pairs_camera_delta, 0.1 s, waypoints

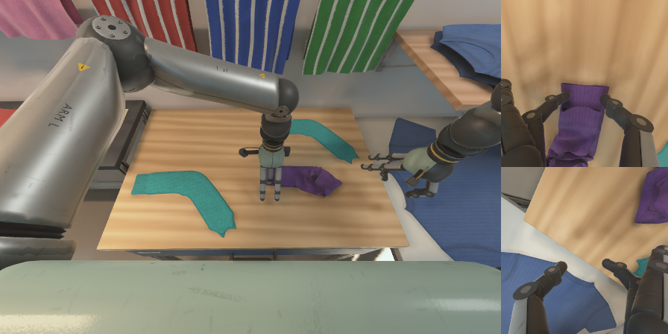R 429 52 549, 1 54 84, -67 -62 40, 54, tips 0 -37 145, 23 100 131, 0 35 147, -23 102 129. L 62 17 658, 0 55 83, 2 -83 55, 47, tips 0 33 145, 23 -102 129, 0 -31 147, -23 -103 129. Base. Head 0 57. Camera 1390, 0 -54 -84

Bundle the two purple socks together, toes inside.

R: position x=+0 y=-1 z=+0 rotation rx=+0.3 ry=+0.1 rz=+0.6 grip=-1 thumb thumb_x=+0 thumb_y=+0 thumb_z=+0 index index_x=+0 index_y=+4 index_z=-4 middle middle_x=+0 middle_y=+0 middle_z=+0 | L: position x=+0 y=+3 z=+4 rotation rx=+0.0 ry=+0.2 rz=-0.2 grip=-1 thumb thumb_x=+0 thumb_y=+1 thumb_z=+0 index index_x=+0 index_y=+0 index_z=+0 middle middle_x=+0 middle_y=+0 middle_z=+0 ring ring_x=+0 ring_y=+0 ring_z=+0 | base forward=+0 left=+0 turn_left=+0.0 | head pan=+0.0 tilt=-0.1
